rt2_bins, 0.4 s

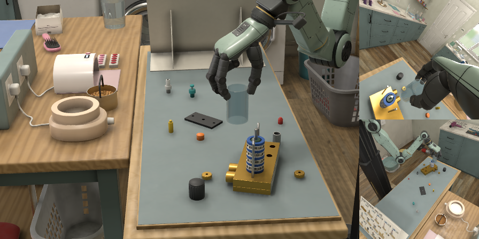R 553 251 248, 1 0 -100, 100 -2 1, 45, tips 20 21 148, 31 85 150, 8 86 150, -14 52 67. Base. Camera 1059 1447 808, -26 -86 -44, -95 31 -3

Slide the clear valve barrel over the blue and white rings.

0 107 160 126 128 128 130 188 128 128 128 128 128 128 128 128 128 128 128 128 128 128 128
